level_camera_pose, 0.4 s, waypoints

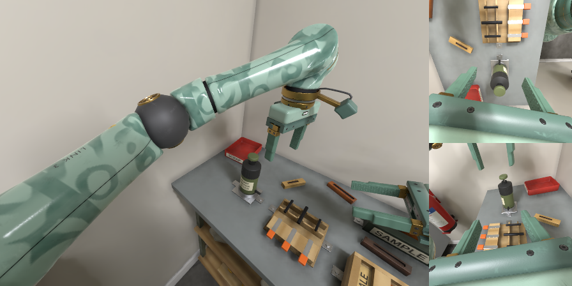R 312 286 214, -78 31 54, 57 1 82, 73. L 173 234 321, 0 100 0, -86 0 -52, 84. Base. Head 17 34. Camera 468, 0 55 83, 100 0 0
R578571304422531554557501582073 L543558330500600500414500448084 B500500500 E500500

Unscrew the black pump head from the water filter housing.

R578572304422531554557501582073 L544559331500600500414500448084 B530471589
